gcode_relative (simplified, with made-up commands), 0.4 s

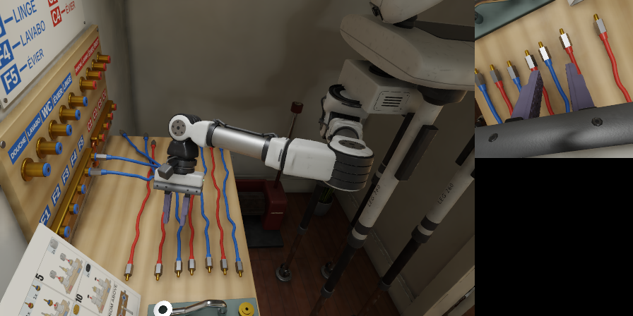R 743 247 131, 11 46 -88, 97 -22 1, 29. Camera 737 754 709, -19 -78 -60, -98 15 12

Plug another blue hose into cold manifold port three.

G91 G1 X-12.2 Y21.7 Z-56.0 A0.3 B0.1 C10.3 S29.4
